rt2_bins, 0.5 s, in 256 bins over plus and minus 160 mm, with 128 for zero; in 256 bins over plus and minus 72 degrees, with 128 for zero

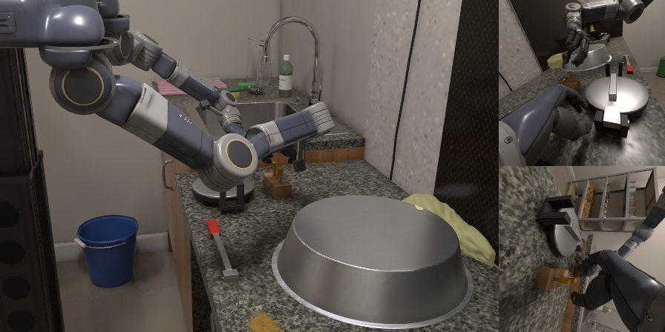R 517 173 118, 31 65 -69, -91 42 0, 42, tips 15 18 124, 24 76 125, 6 75 125, -10 41 66, -22 39 59. L 418 328 44, -23 -48 -84, -61 75 -26, 26, tips 15 -26 125, 24 -67 126, 6 -67 125, -10 -40 66, -22 -39 59. Base. Camera 215 -1152 617, 15 92 -36, 99 -16 1

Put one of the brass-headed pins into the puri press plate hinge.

0 129 131 120 128 128 128 168 128 132 128 128 124 128 128 125 128 128 128 128 128 128 128 128 128 128 128 128 128 186 128 128 128 128 128 128 128 128 128 128 128 128 128 128 128 128 128 128
